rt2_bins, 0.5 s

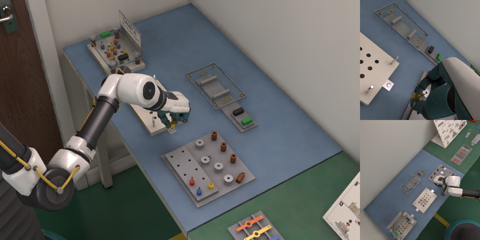R 452 -408 93, 0 -1 -100, 92 -40 0, 1, tips 15 35 125, 16 58 126, 7 44 65, -9 41 58, -21 40 52. Base. Camera -352 -929 1145, 58 36 -74, 52 -85 -1

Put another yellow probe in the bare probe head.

0 166 200 118 128 128 128 255 128 128 128 128 128 128 128 129 126 127 129 127 127 130 126 128 128 128
